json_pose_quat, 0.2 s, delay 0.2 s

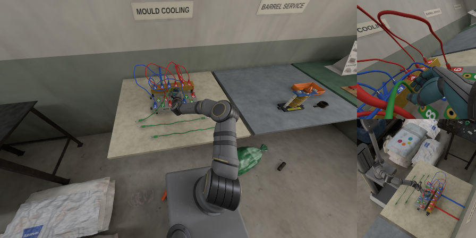R 716 85 118, 83 50 -23, 52 -86 0, 14, tips 13 26 105, 20 53 105, 5 53 105. Base. Head -9 52. Camera 13 146 675, 62 -9 -78, -15 -99 0
{"arm": {"position": [0.716, 0.085, 0.118], "rotation": [0.167, -0.757, -0.211, -0.596], "gripper": 0.014, "thumb": [0.013, 0.026, 0.105], "index": [0.020, 0.053, 0.105], "middle": [0.005, 0.053, 0.105]}, "base": [0.000, 0.000, 0.000], "head": [-0.149, 0.899]}

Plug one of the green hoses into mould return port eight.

{"arm": {"gripper": 0.001, "thumb": [0.013, 0.033, 0.105], "index": [0.020, 0.046, 0.105], "middle": [0.005, 0.047, 0.105]}}
